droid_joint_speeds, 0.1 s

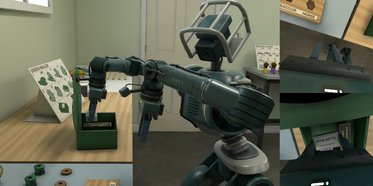R joints 103 15 -88 78 92 -92 59, 532 -26 114, 19 1 -98, 8 -100 0, 74. L joints 139 69 -115 127 108 -92 55, 357 279 142, 18 0 -98, -1 -100 0, 34. Torso joints 270. Base. Camera 462 1113 481, -11 -97 -23, -99 11 2

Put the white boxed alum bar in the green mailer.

[-0.01, -0.06, 0.00, -0.05, -0.02, 0.01, 0.05, 0.35, 0.00, -0.01, 0.00, 0.00, 0.00, 0.00, 0.01, 0.69, 0.000, 0.000, 0.000, 0.00]
